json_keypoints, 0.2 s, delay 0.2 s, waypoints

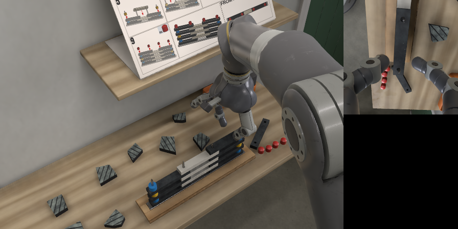R 654 31 155, 2 1 -100, 91 42 2, 33, tips 0 -29 176, 30 119 161, 0 27 178, -30 120 161. Base. Camera 64 249 847, 69 -7 -72, -17 -98 -6
{"arm": {"points": [651.0, 30.3, 275.4, 629.6, 19.7, 154.8, 677.9, 42.4, 156.1], "thumb": [0.0, -29.4, 175.6], "index": [30.3, 118.8, 161.4], "middle": [0.0, 27.3, 178.0], "ring": [-30.3, 119.8, 161.3]}, "base": [0.0, 0.0, 0.000]}

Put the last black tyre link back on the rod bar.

{"arm": {"points": [700.6, -40.2, 265.4, 681.1, -53.9, 144.8, 724.5, -22.5, 146.1], "thumb": [0.0, -28.9, 175.6], "index": [30.3, 123.8, 157.3], "middle": [0.0, 27.3, 177.9], "ring": [-30.3, 124.2, 157.7]}, "base": [-0.8, 0.0, 0.000]}
